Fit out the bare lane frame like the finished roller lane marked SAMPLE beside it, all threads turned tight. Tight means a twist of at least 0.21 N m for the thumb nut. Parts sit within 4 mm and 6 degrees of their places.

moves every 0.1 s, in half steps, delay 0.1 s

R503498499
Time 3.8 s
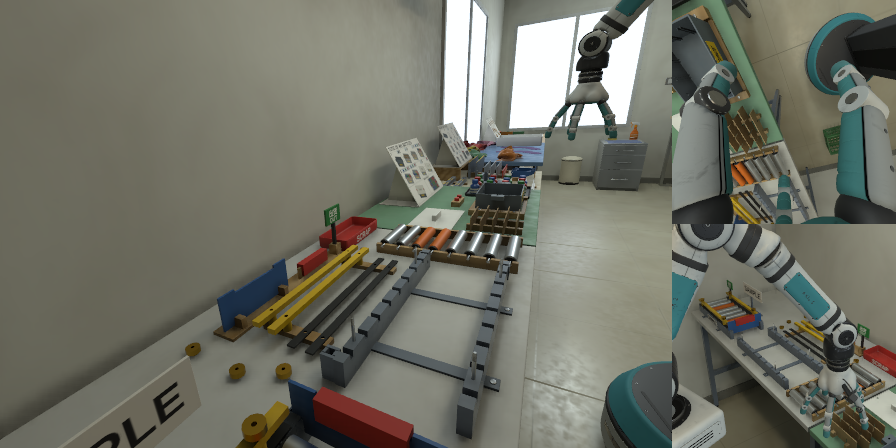C518 R692533521500600500476500403158t500410647i585472647m553573647r447573647l415472647e741398469

Ri502499499l498499499
Ri510497495l490497495
Ri519494489l481494489
Ri518494489l482494489
Ri516495489l484495489
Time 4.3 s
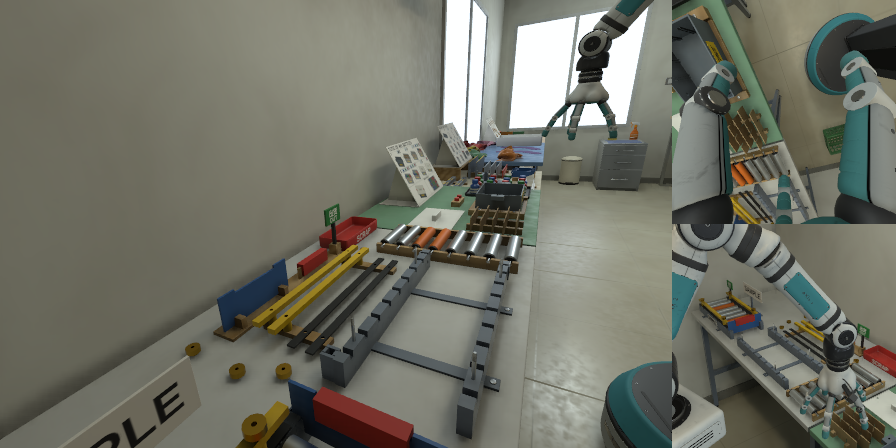C518 R692533521500600500476500403158t500410647i598468640m553573647r447573647l402468640e741398469

Ri512496491l488496491
hold
hold
hold
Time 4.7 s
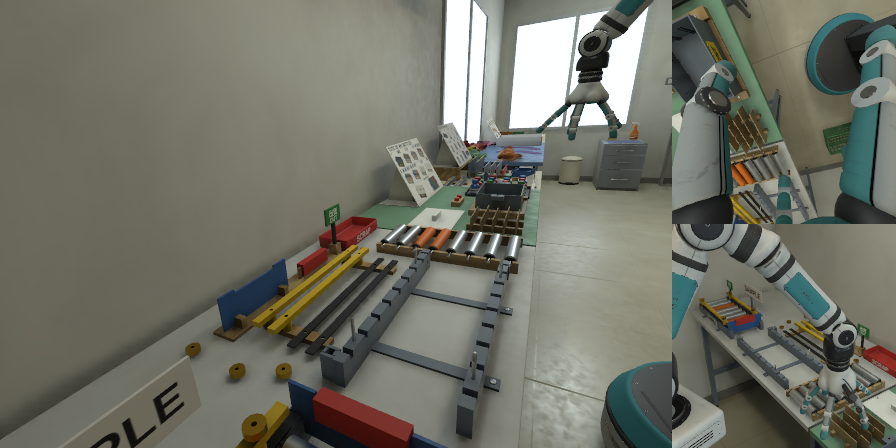C518 R692533521500600500476500403158t500410647i612463630m553573647r447573647l388463630e741398469

B502502499
B507506497
B513511494
B520517491
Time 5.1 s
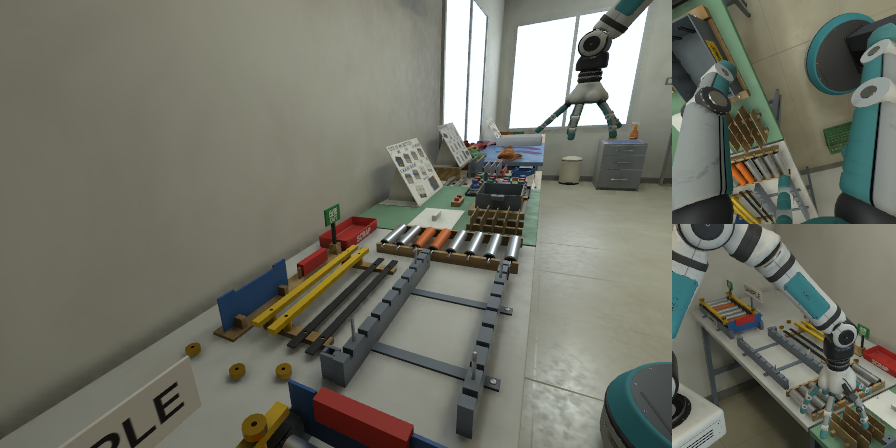C518 R691532521500600500475500403158t500410647i613463629m553573647r447573647l387463629e740398469

B527522488
B534527485
B539532483
B543536481
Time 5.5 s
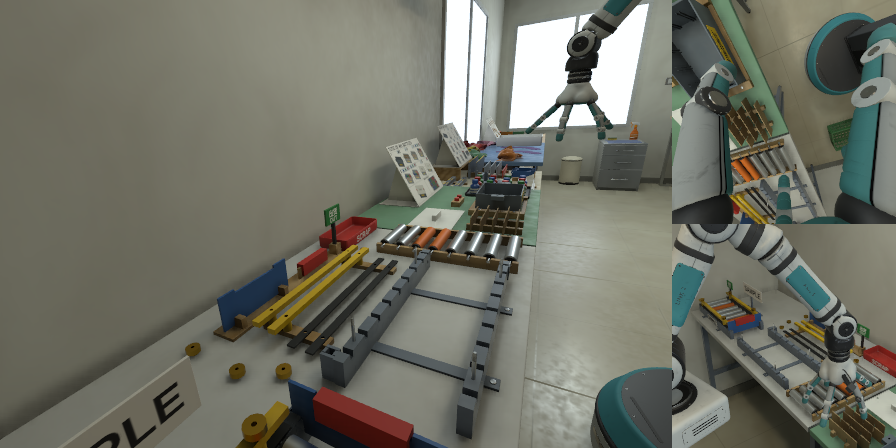C518 R680532518500600500471500404158t500410647i613463629m553573647r447573647l387463629e729398464

B547538479
B551541478
B553543477
B555544476
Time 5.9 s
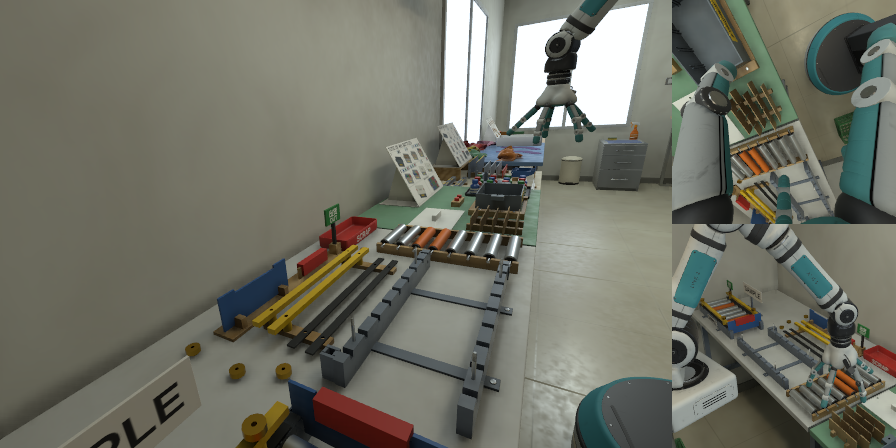C518 R661533513500600500465500406158t500410647i613463629m553573647r447573647l387463629e707398457

B556545475
B555545475
B554543476
B552541477
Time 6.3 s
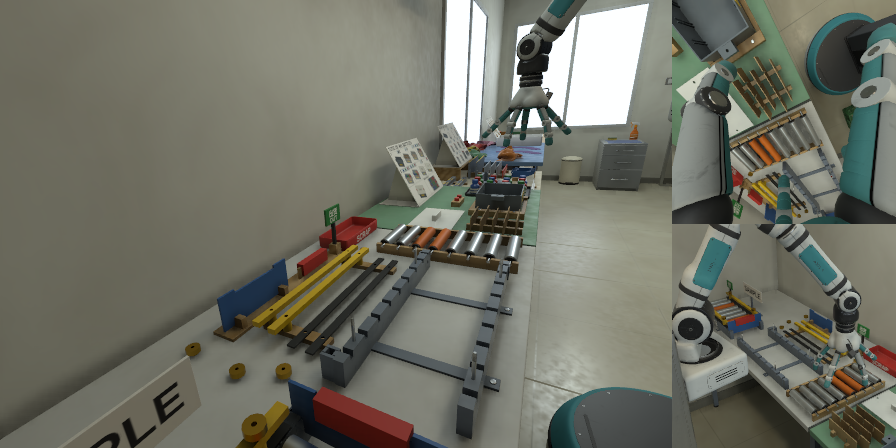C518 R639533510500600500459500409158t500410647i613463629m553573647r447573647l387463629e681398450

B549539478
B544537480
B540533482
B535529485
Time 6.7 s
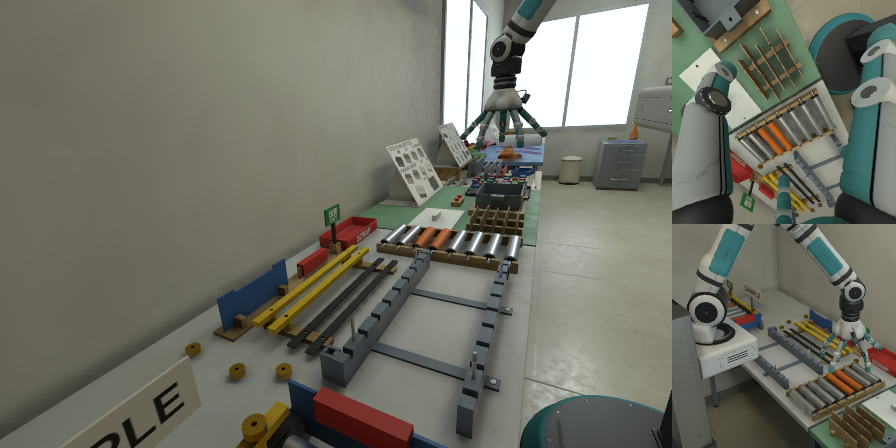C518 R620533508500600500453500412158t500410647i613463629m553573647r447573647l387463629e658398446

B529524487
B523519490
B516514493
B509508496
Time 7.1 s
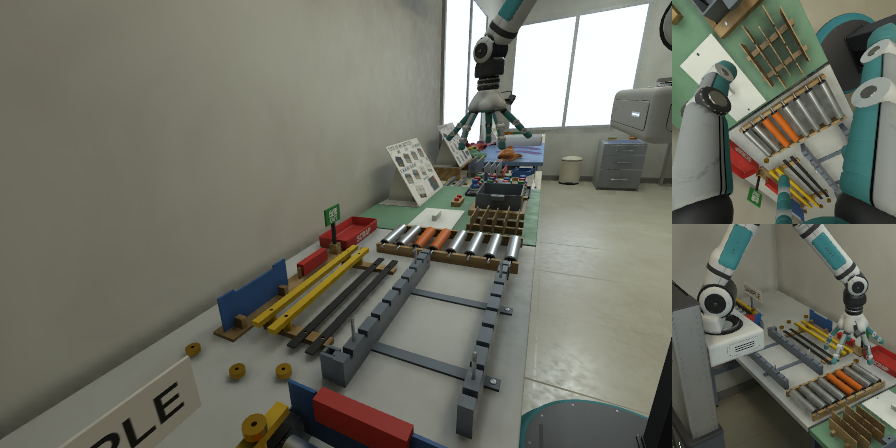C518 R609533507500600500450500413158t500410647i613463629m553573647r447573647l387463629e643397444

hold
hold
hold
hold
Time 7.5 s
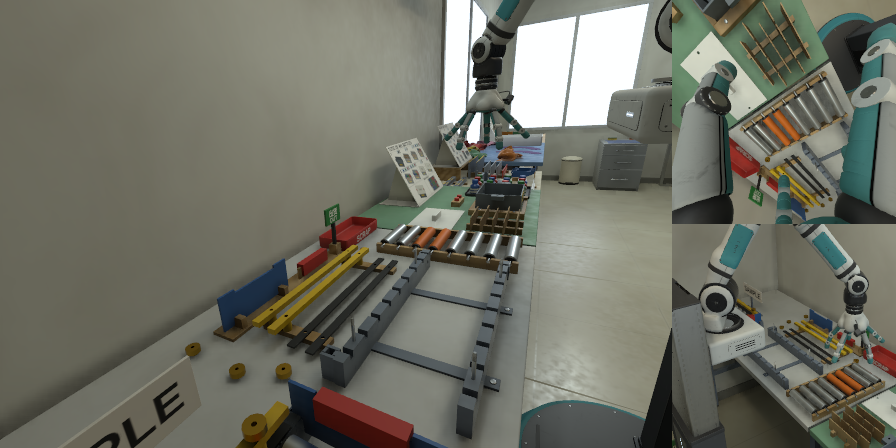C518 R608532507500600500450500414158t500410647i613463629m553573647r447573647l387463629e641397443

hold
hold
hold
hold
R481504499498512499500t500503500m498498500r502498500
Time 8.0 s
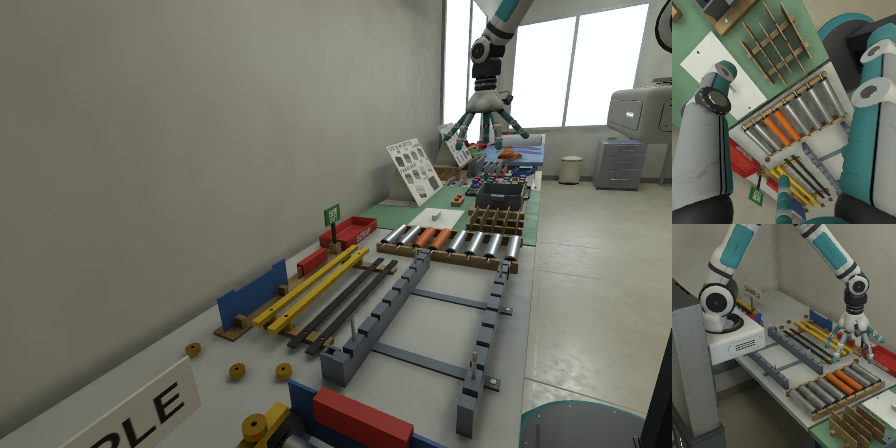C518 R608533507500600500450500414158t500410647i613463629m553573647r447573647l387463629e641398444

R458512497497526497500t500506500m496495500r504495500
R435520499496540494500t500509500m495493500r505493500
R422522500494550493500t500510500m494492500r506492500
R416524499494554493500t500509500m494492500r506492500
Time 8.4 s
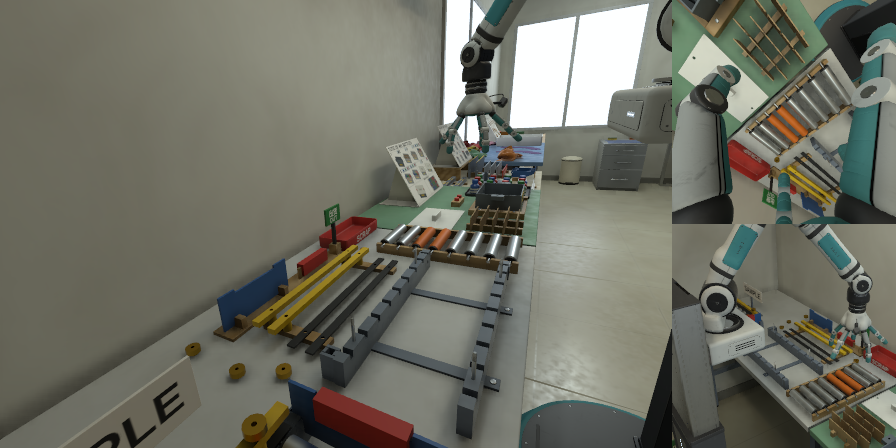C518 R600535507502600498435500424151t500416647i613463629m549568647r451568647l387463629e636401447

R414526498497554492500t500507500m494491500r506491500
R415526497497554492500t500506500m494491500r506491500
R415524497497554492500t500506500m494491500r506491500
R416524499498554490500t500506500m494491500r506491500
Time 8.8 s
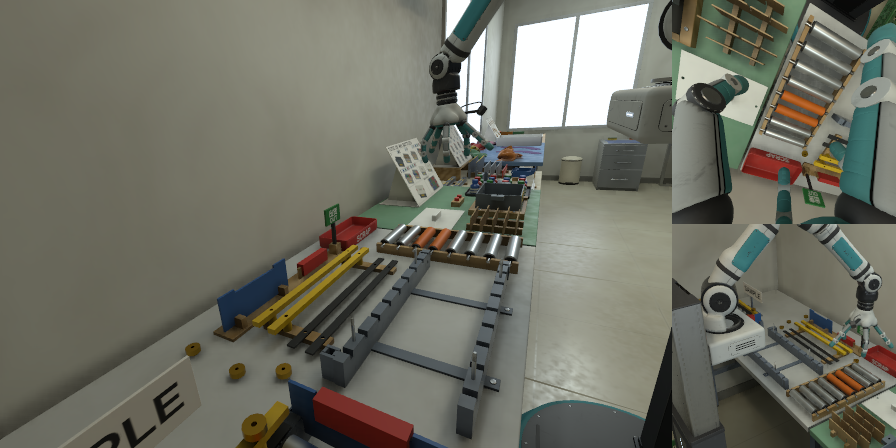C518 R581541507507599492411503455127t500427647i613463629m541557647r459557647l387463629e623409453

R416524499498554488500t500507500m494491500r506491500
R414526498498554488500t500508500m493491500r507491500
R414526498498554488500t500508500m493491500r507491500
R416524497500554489500t500508500m493491500r507491500
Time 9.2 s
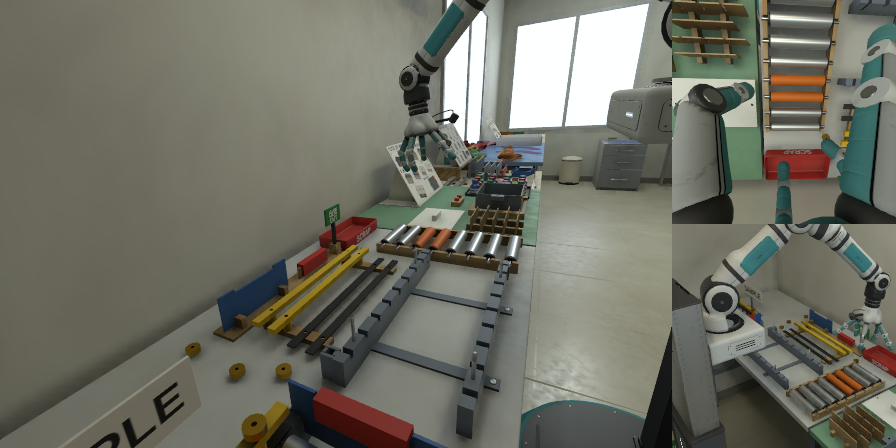C518 R563546507512598487401511493104t500436647i613463629m534546647r466546647l387463629e611421457

R416524497501552487500t500508500m493491500r507491500
R418524498501550487500t500508500m493490500r507490500
R422524500501548487500t500509500m493490500r507490500
R440518499502538490500t500510500m493490500r507490500
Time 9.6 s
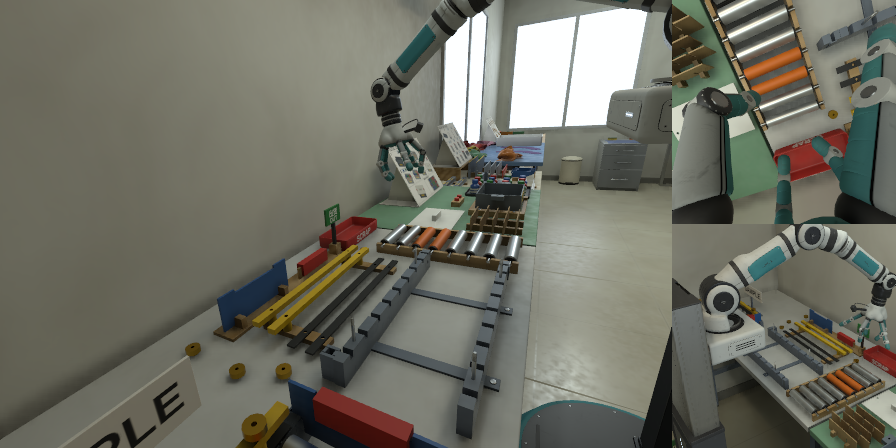C518 R544552506516597482407521531079t500446647i613463629m526536647r474536647l387463629e600437460

R461512499501526492500t500511500m496495500r504495500
R483504499t500511499m496495499r504495499
R496500498502504501500t500511499
Rt500511500
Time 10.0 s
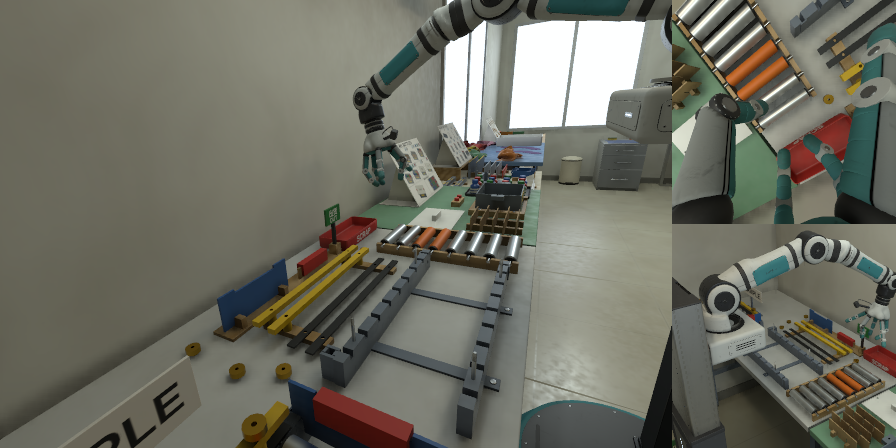C518 R535555506518596479417527549056t500459647i613463629m519527647r481527647l387463629e594449461

Rt500506498i499500501m496494498r504494498l501500501
Rt500499500i500500499m500499500r500499500l500500499
Rt500501501
R504496502t500504499i500501500m499498499r501498499l500501500
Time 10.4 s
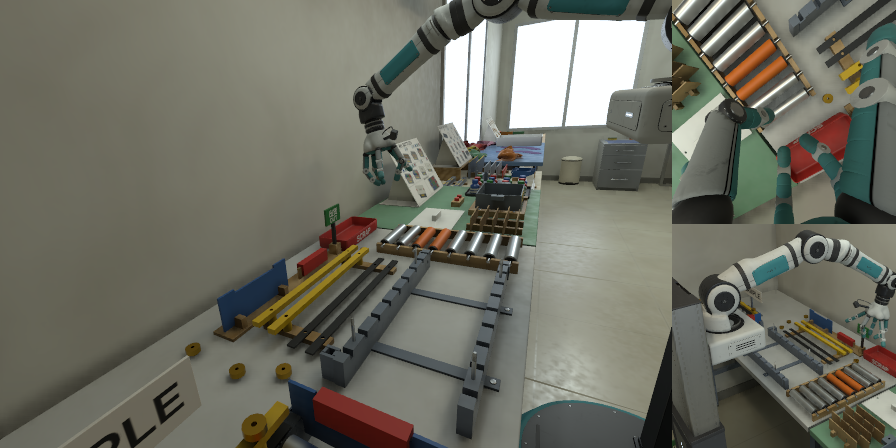C518 R535555506518596480417526550043t500468645i613463629m516522646r484522646l387463629e594448461

Rt500515494i499501501m493490495r508490495l501500501
Rt500501501i503499497m500501501r500501501l497499497
Rt500502500i503499497m499499500r501499500l497499497
Rt500494503m504506503r495506503l496499496
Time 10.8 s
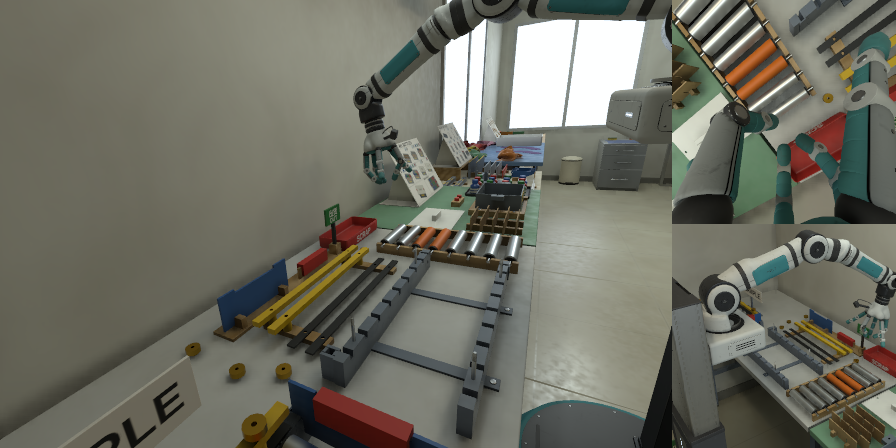C518 R535555506518596480417526550030t500476643i608465633m513518644r487518644l391464633e594448461

hold
R503500499
R503510499e499518502
R503524499r500501500e499534502
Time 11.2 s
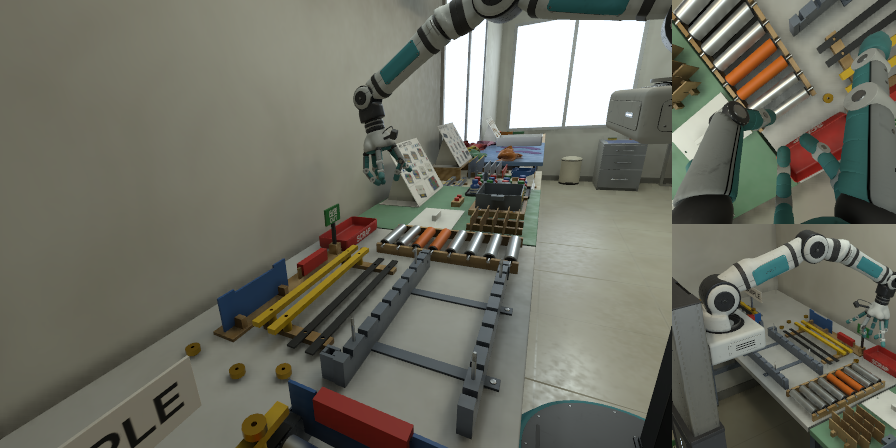C518 R535555506518596480417526550042t500471646i609465633m517523646r483523646l390464632e594448461

R503538499e499546502
R502546501e498552504
R502556501e497558503
R503554499e497556503
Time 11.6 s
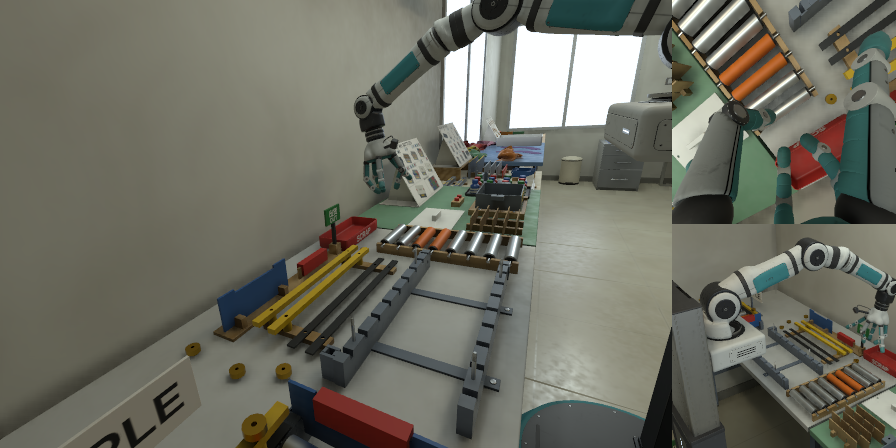C518 R535563506518596480417526550043t500470646i609465633m517524647r483524647l390464632e594456461

R503546499e499550502
R503538499e499546502
R503538499e499548502
R503542499e499550502
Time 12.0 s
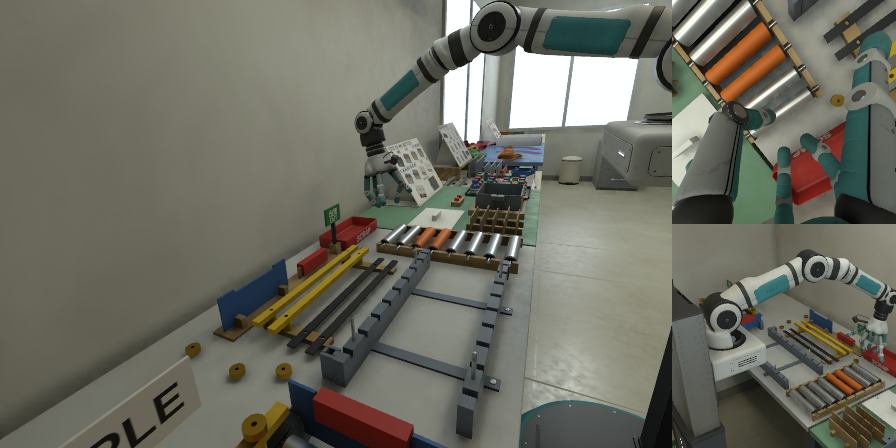C518 R535573506518596480417526550043t500470646i609465633m517524647r483524647l390464632e594466461

R502546501e499552502
R502544501e499550502
R503540499e499548502
R503538499e500546500
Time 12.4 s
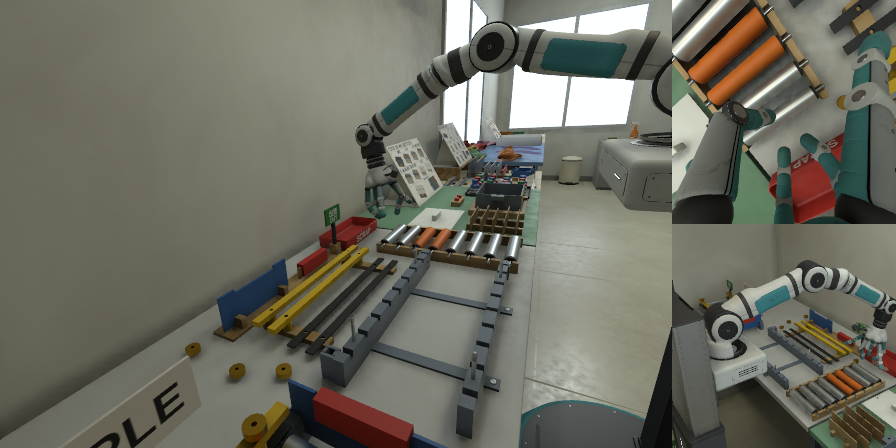C518 R535583506518596480417526550043t500470646i609465633m517524647r483524647l390464632e594476461

R503532499e500544500
R503522499e500534500
hold
hold
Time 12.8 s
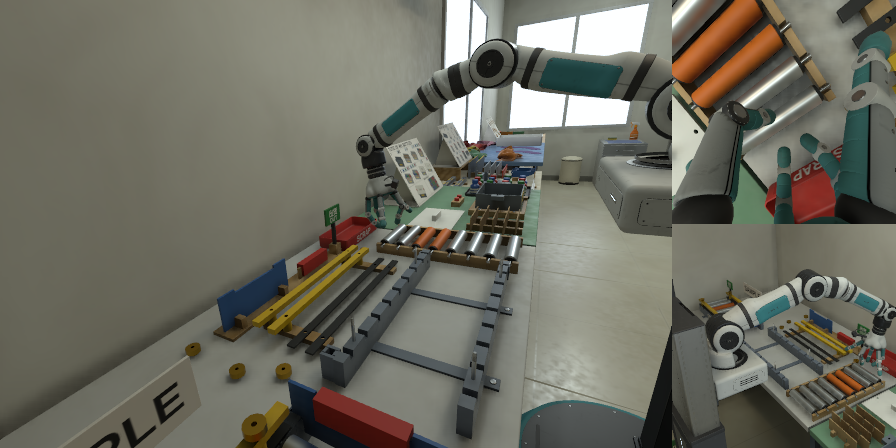C518 R535590506518596480417526550043t500470646i609465633m517524647r483524647l390464632e594484461

hold
hold
hold
R505514498
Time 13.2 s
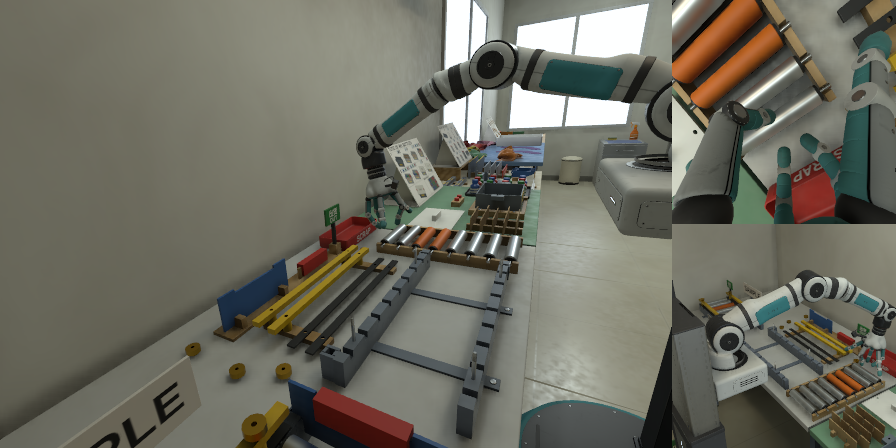C518 R535590506518596480417526550043t500470646i609465633m517524647r483524647l390464632e594484461

R507530494
R508540492
R508540492498500499500
R509534493
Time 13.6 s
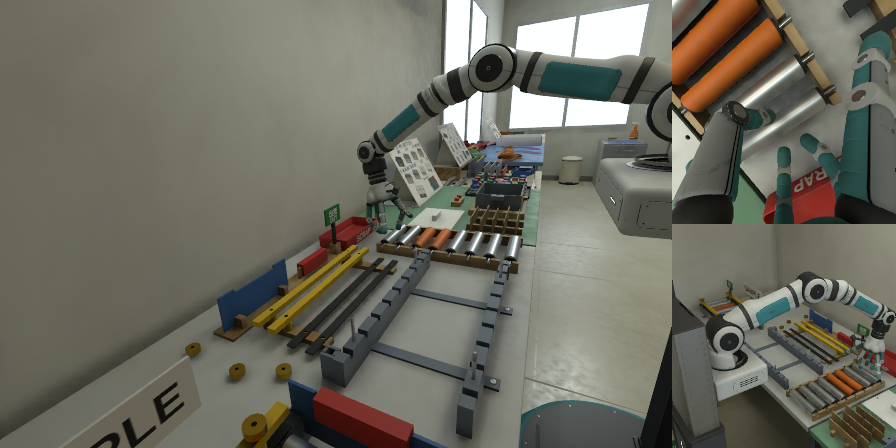C518 R536596505518596480417526550043t500470646i609465633m517524647r483524647l390464632e594486461

R507526494
R506514496
hold
Rl495498495
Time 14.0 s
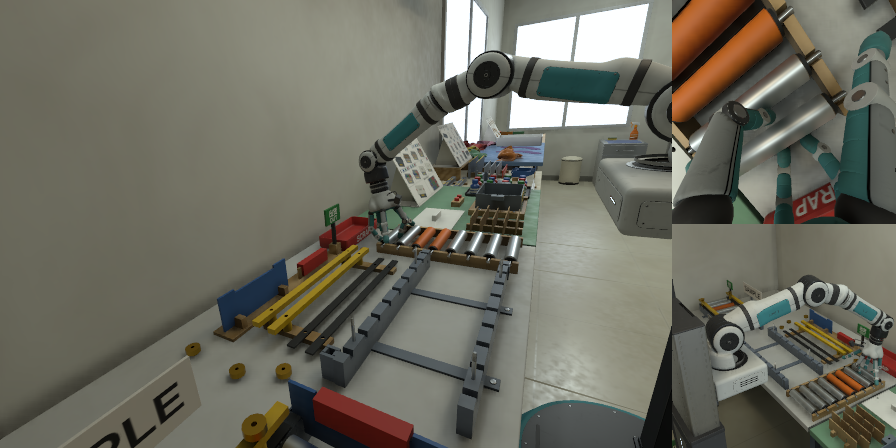C518 R537602504518596479417527549043t500470646i609465633m517524647r483524647l390464632e593489462

hold
Rt500501500i504498496m499499500r501499500l498499498
Rt500504500m497496500r503496500
hold
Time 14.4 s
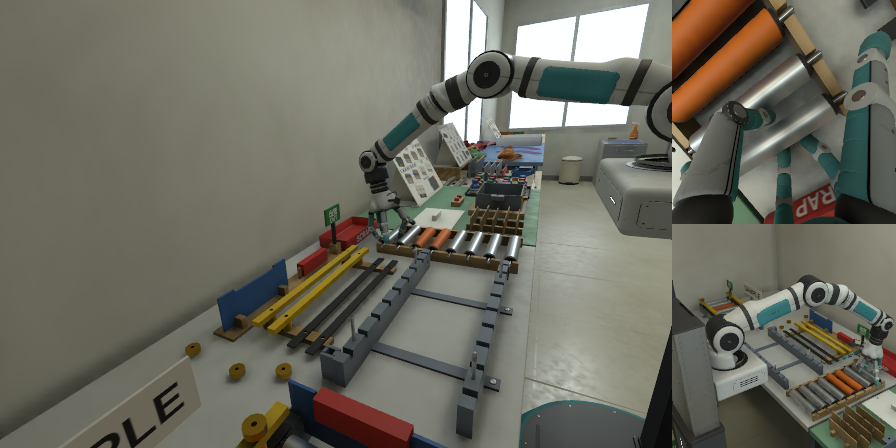C518 R537602504518596479417527549043t500470646i609465633m517524647r483524647l387463629e593489462

Rt500504500i503499497m497496500r503496500
Rt500502499m498498499r501498499
Rt500509496i500501500m495492496r505493496l502501502
Rt500516491i497501503m491487492r509488492l505502505
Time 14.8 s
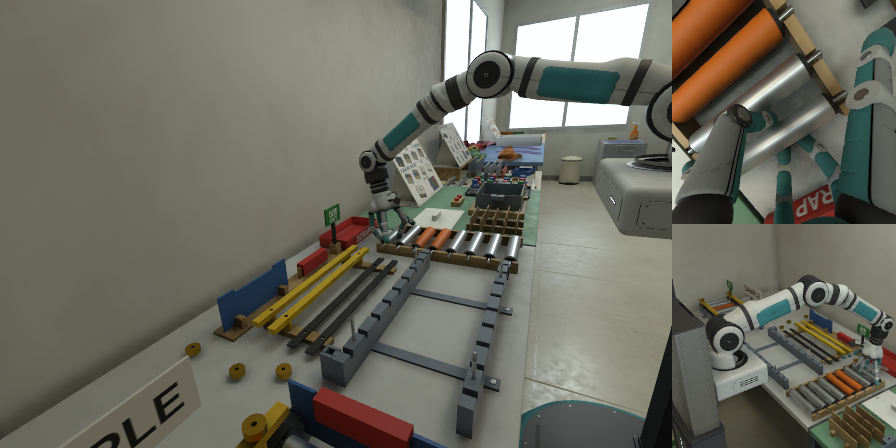C518 R537602504518596479417526549034t500475646i610464631m515520647r485520647l388463629e593489462

Rt500517491i494502505r509487492l508503507
R501494498t500517491i494502505m492487492l508503507
R501472498499500502500t500518491i495502504m493486493r505487494
R501444498t500518490i495501503r505486493l507502506
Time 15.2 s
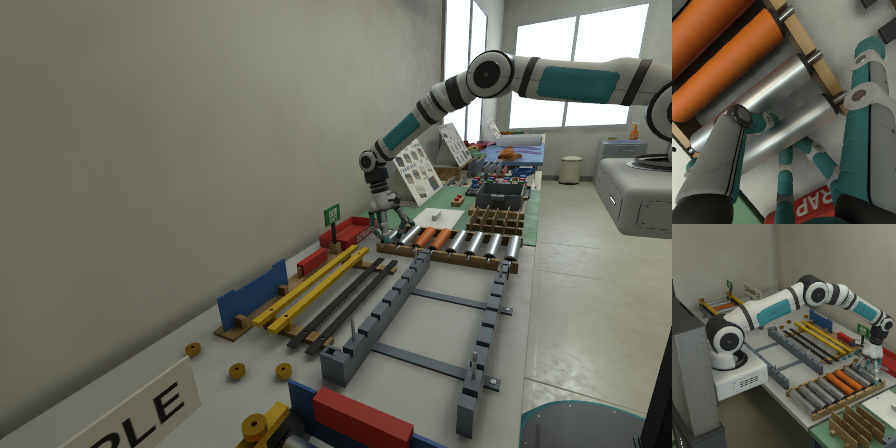C518 R537601504518596479417527550028t500477645i605466636m511519645r489519645l392465633e593489462

R502412496499502502500i497501502m495486492l505502504
R501398487500504500500t500517491i497501502m496486493r504486494
R496408457502514501500t500516491i495502503r503487494l502501502
R491434424502524501500t500516492m497487494
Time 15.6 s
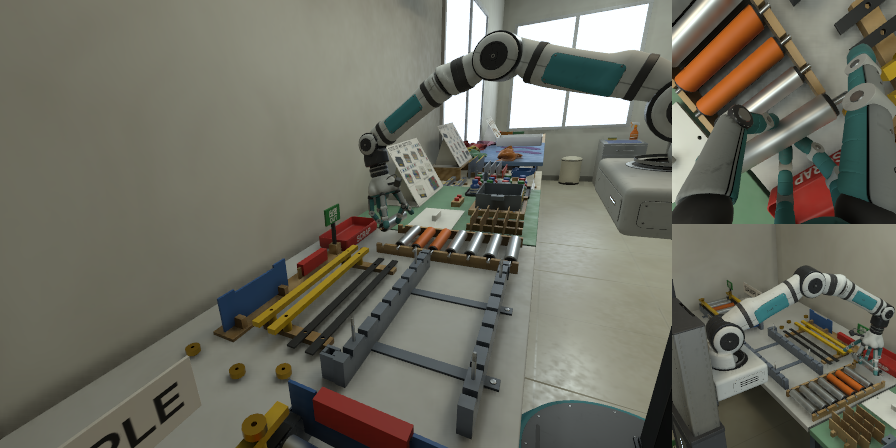C518 R536586503517596479418526551028t500477645i600467640m511518645r489519645l399467639e596478459

R487462401501530503500t500515492m498487494r502488494
R485482392501532503500i497501502r502488495l501500500
R486492390501532503500t500515492i496501502m499487495r501488495l501500501
R486492390499532502500i497501501m499488495l502500501
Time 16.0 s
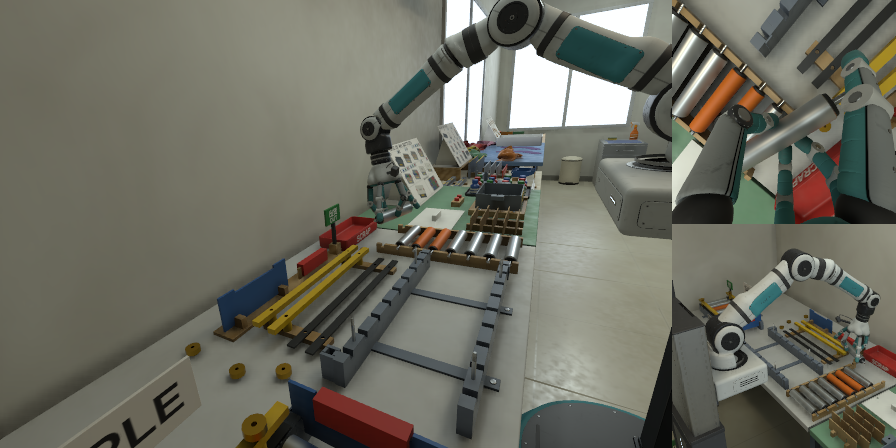C518 R533577484511597478429523567028t500476645i595469643m511518645r489518645l401468640e599463449

R487492391498534504500r500488495l503501502
R487492391498534504500i498501501l502501501
R488490389497534501500
R487490391496534500500i497501501m500487495l502501501
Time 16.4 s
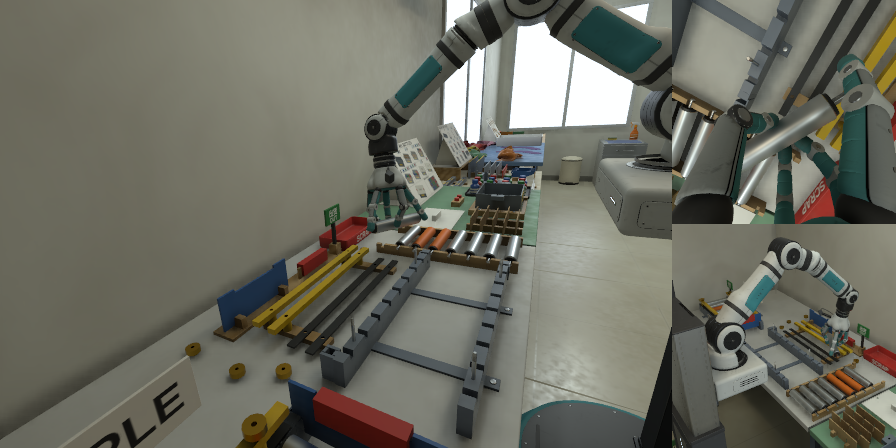C518 R530576460503597476447522582028t500476645i592470644m511518645r489518645l403469642e601454438

R487492391495534502500
R486492390497532503500m501487495r499488495l503501501
R486492390495532502500
R487492391495534502500r499488496l503501501
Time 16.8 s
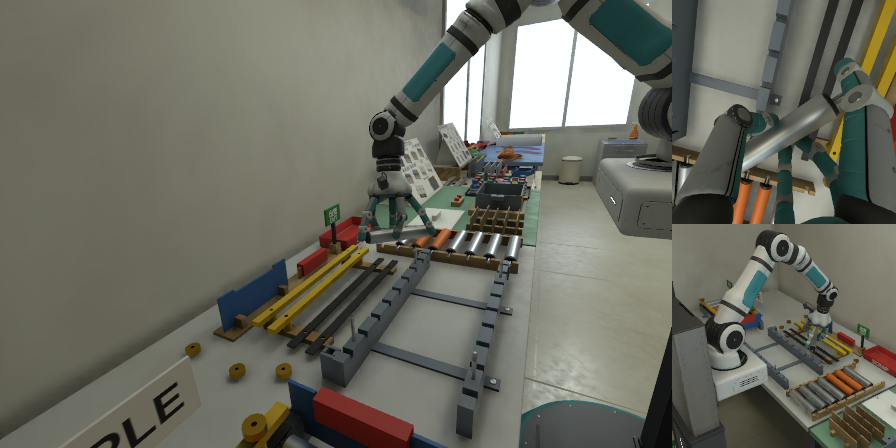C518 R526575436496596474469524592028t500476646i589471645m512518645r489518645l406470643e602448427

R487492392493534501500l504501502
R487490391493532501500
R486490390493532501500
R487492391491532501500m501487495r498488495
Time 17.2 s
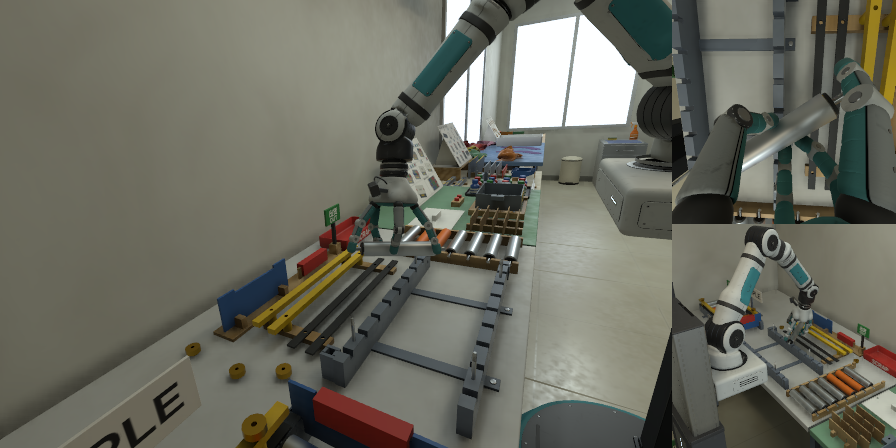C518 R522573412489595472492527596028t500476646i589471645m512518645r489518645l410471645e604444417

R487492391491532501500
R487490391490532502500m502488496r497488496
R486490390490532502500
R487492392489532500500
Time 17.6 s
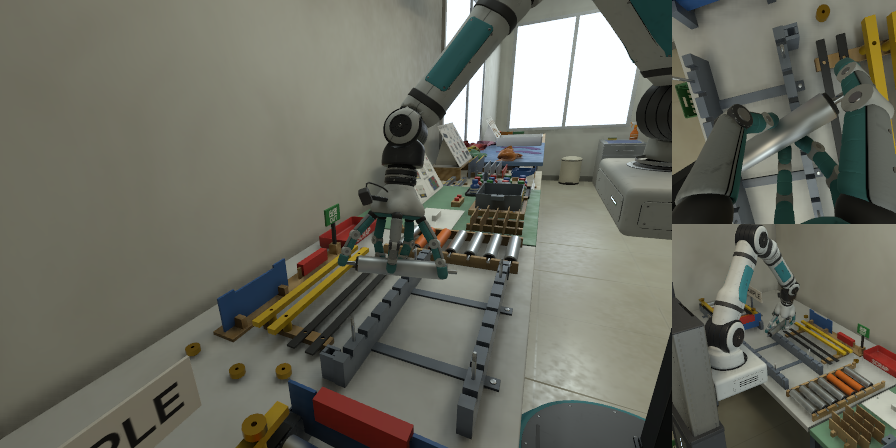C518 R519572389481594471515532593028t500476646i589471645m512518645r488518645l411471645e605443408

R487492391487532499500
R487494392487532501500
R487510401488528502500
R490532416491524501500t500515492m503487496r497488496
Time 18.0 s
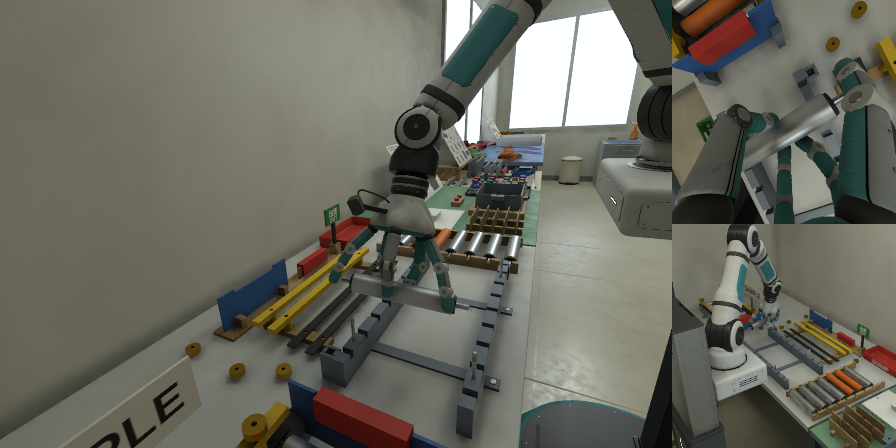C518 R515571365474591469537539584029t500476646i589471645m512518645r488518645l411471645e604444398

R496558448494514500500
R500574480
R503570499
R503550503499500502500
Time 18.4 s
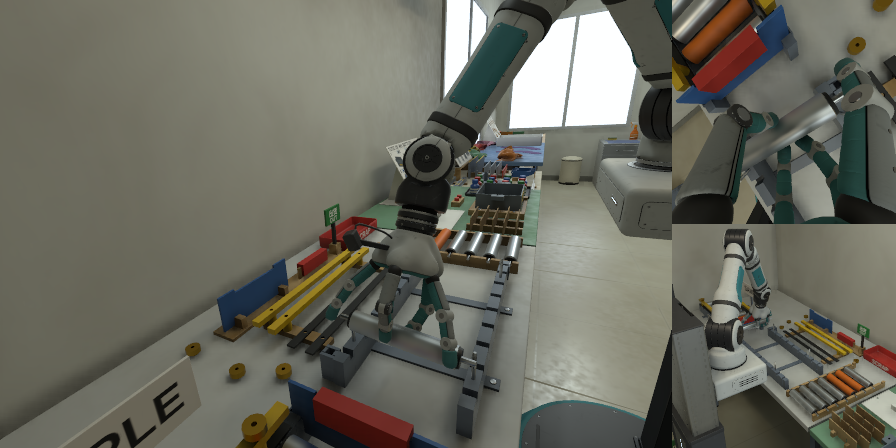C518 R513583353471590468546543578029t500475646i589471645m513517646r487518645l411471645e598451391

R503524503m503488496r496488496
R504506502
hold
hold
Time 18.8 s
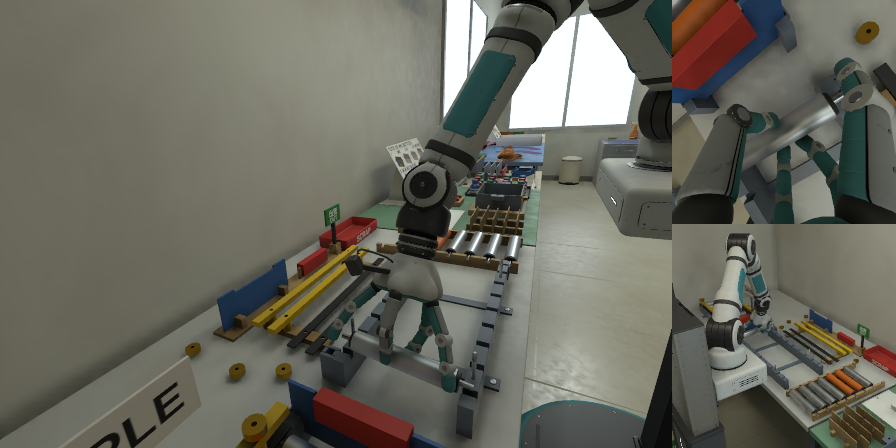C518 R513590353470590468546543578029t500475646i589471645m513517646r487517645l411471645e595455390

R501508503498500499500
R501520503
R503524503499500497500
R504520502
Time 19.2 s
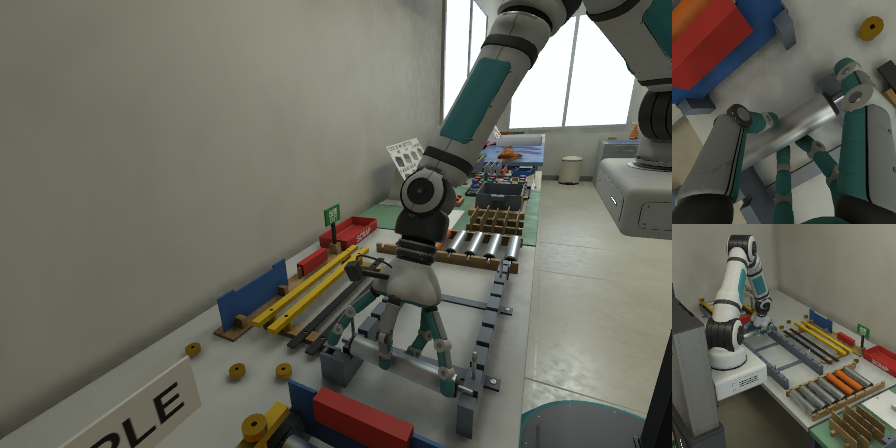C518 R513593353471590467546543577029t500475646i589471645m513517646r487517645l411471645e593456390

R504518502
R502516501
hold
R502500501
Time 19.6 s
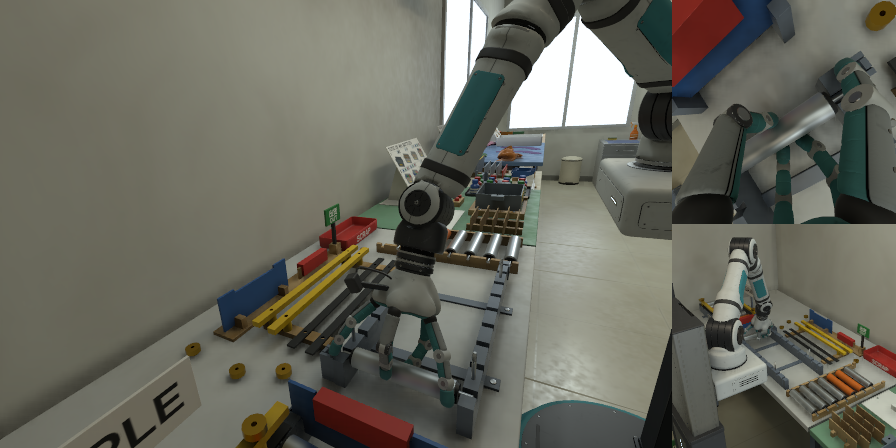C518 R513598353472590467547543577030t500475646i589471645m514517646r486517645l411471645e591459390

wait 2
Rt500509496m500495498r500495498
Rt500500499m500499500r500499500
Rt500499500m501500500r499500500
Rm501500500r499500500
Rt500500499m501501500r499501500
Rt500499500i502499499m502502500r498501500l498500499
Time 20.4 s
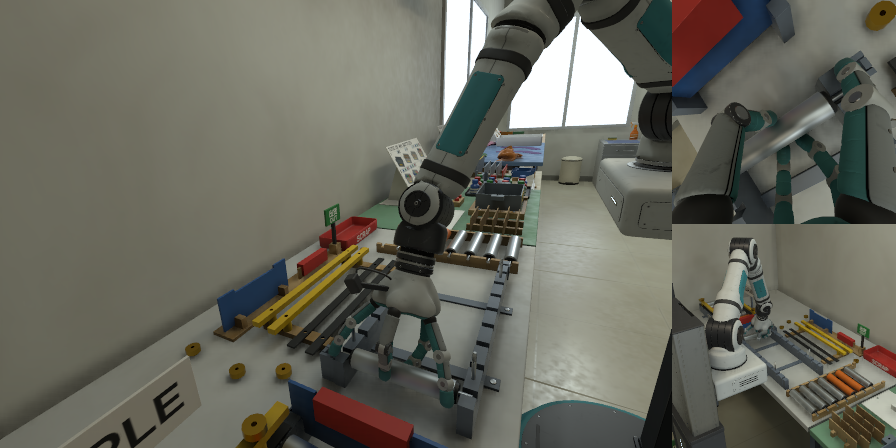C518 R513598353471590467547543577032t500473646i589471645m514518646r486518646l411471645e591459390

Rt500497500m503504500r497503500
Rt500497500m503503500r497503500
Rt500498500i505499498m502503500r498503500l496498498
Ri511496494m502503500r499503500l488496493
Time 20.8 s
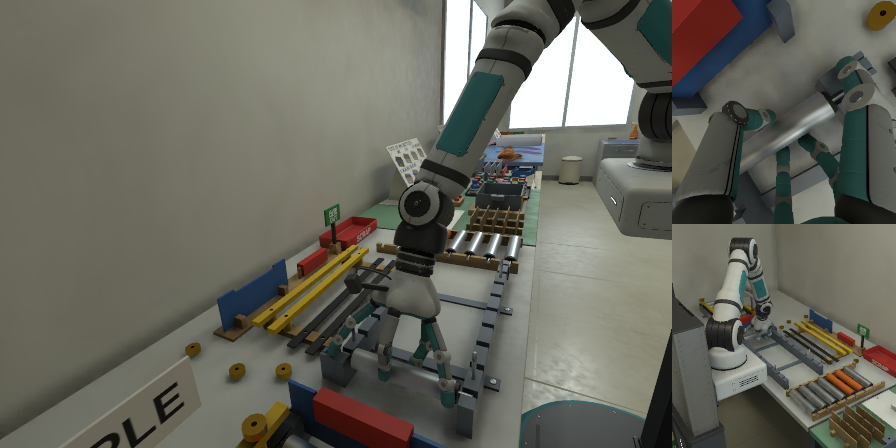C518 R513598353471590467547543577039t500470646i590471644m516521646r484520645l409471644e591459390

R507486505i513496492r499503501l487495492
R513462510t500500501i513496491l487496491
R517436520500496500500i510497492l486496490
R515418532502492501500i508497494l490497492
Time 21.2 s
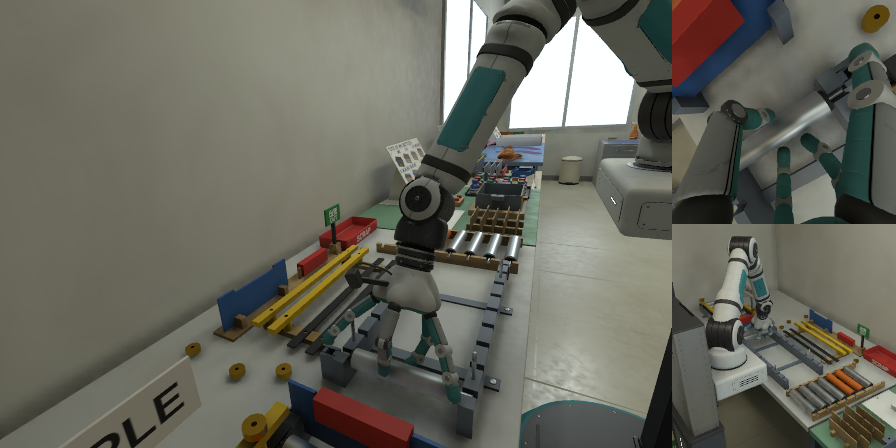C518 R514594354471590467547543577044t500469646i603467637m518524646r482524646l398467638e593457390

R514432556504484500500i505498496l494498495
R518466586509476499500i504499497
R523496605510470498500i502499498l498499498
R523502610510466498500
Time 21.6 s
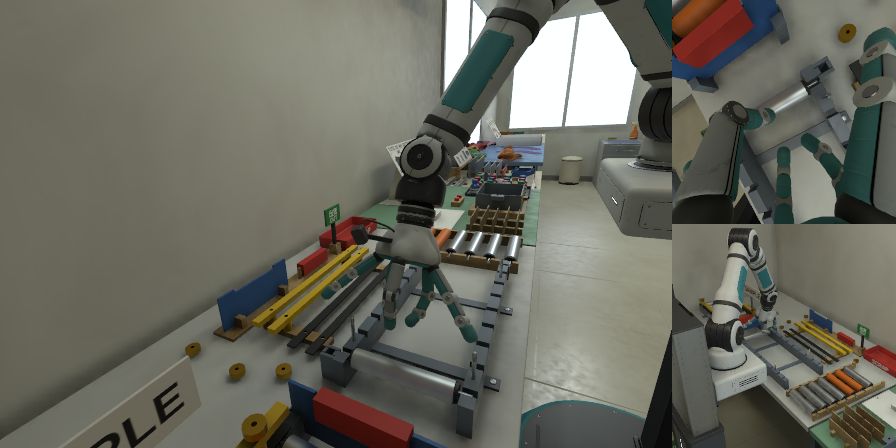C518 R517582366474591467537540583044t500470647i611464631m518524646r482524646l388464630e599448398

R523502610509466499500
R525502610509466499500
R525502610509466499500
R523502610507466499500
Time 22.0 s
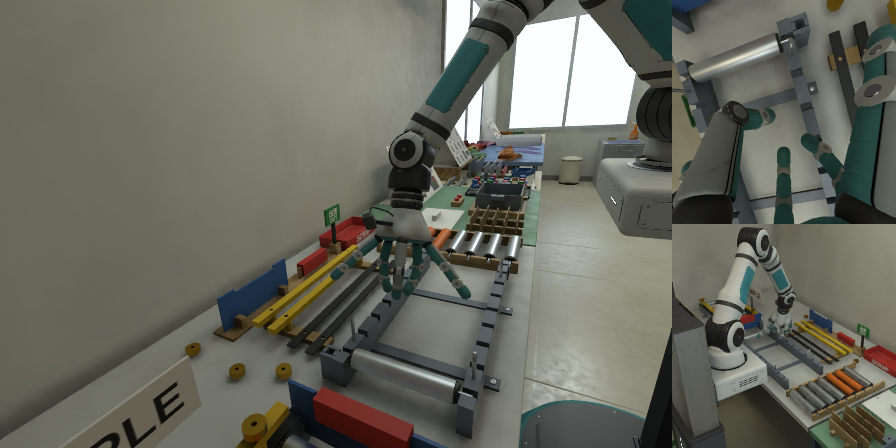C518 R522583389483593468516535593044t500470647i612463629m518524646r482524646l387463629e600447409

R523502610507466499500
R523502610507466499500
R523502610505468498500
R523504610503468497500
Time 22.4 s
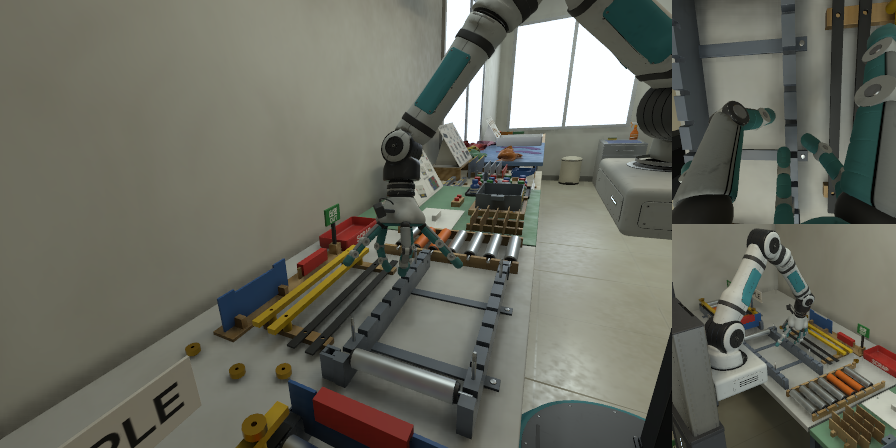C518 R527583413492595469492530595044t500470647i612463629m518524646r482524646l387463629e599448419

R521502609503466497500
R523502610503466497500
R523502610503466497500
R523502610503466499500
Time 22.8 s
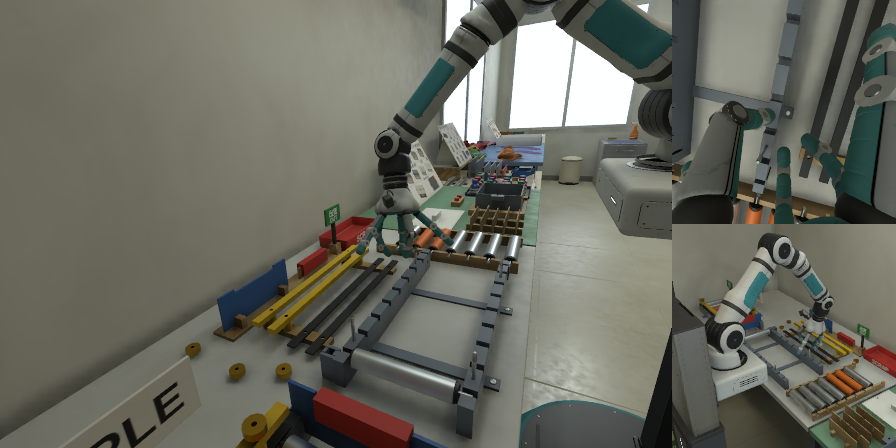C518 R531584436501595470469529591044t500470647i612463629m518524646r482524646l387463629e599452430

R523502610501466498500
R524504608501466498500
R523504610499466497500
R523502610499466497500
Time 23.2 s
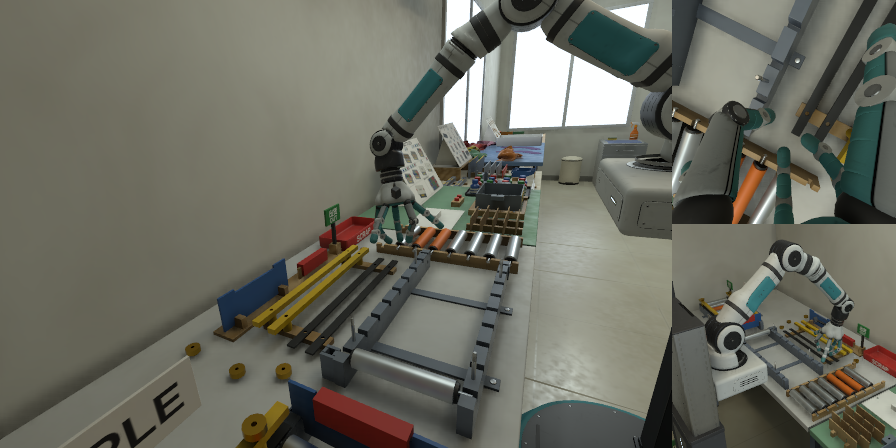C518 R536585459509595472447529580044t500470647i612463629m518524646r482524646l387463629e598458441

R523502610499466497500
R524502608497466497500
R522504607497466497500
R521508604496468498500
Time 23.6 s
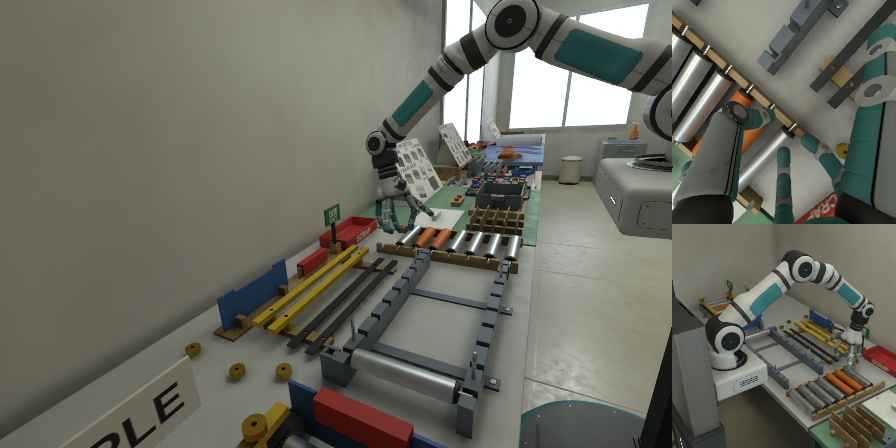C518 R541586483518595473430532563044t500470647i612463629m518524646r482524646l387463629e597467452

R518518581496474498500
R514532545498486499500
R505530515501494498500
R501514503
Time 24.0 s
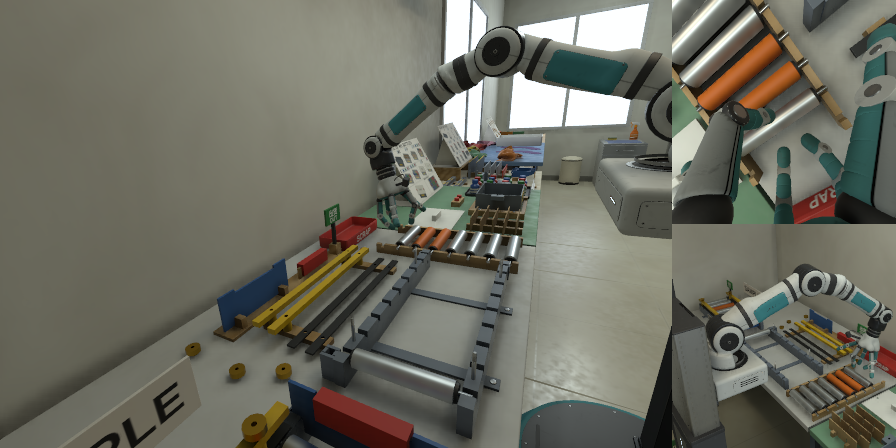C518 R545590500524593474420534549044t500470647i612463629m518524646r482524646l387463629e597478460

hold
hold
R503498499
hold
